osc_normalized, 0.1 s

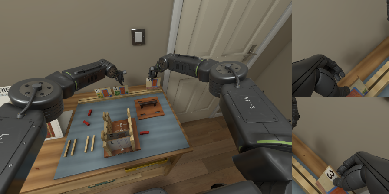R 732 -182 143, 3 17 -99, 99 15 6, 0, tips 13 33 105, 18 47 105, 3 43 105, -11 40 102, -23 41 92. L 735 17 140, 4 -16 -99, -99 14 -7, 22, tips 13 -22 105, 18 -56 106, 3 -57 105, -10 -57 102, -23 -59 92. Base. Head -12 44. Camera 136 -18 564, 70 -15 -70, -21 -98 0

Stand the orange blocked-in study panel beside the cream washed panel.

[-0.087, 0.068, 0.073, 0.000, 0.000, 0.000, 1.00, 0.000, 0.000, 0.000, 0.000, 0.000, 0.000, 0.000, 0.000, 0.000, 0.000, 0.000, 0.000, 0.000, 0.000, 0.000, 0.000, 0.000, 0.000, 0.000, 0.000, 0.000, 0.46, 0.000, 0.000, 0.000, 0.000, 0.000, 0.000, 0.000, 0.000, 0.000, 0.000, 0.000, 0.000, 0.000, 0.000, 0.000, 0.000, 0.000, 0.000, 0.000, 0.000]
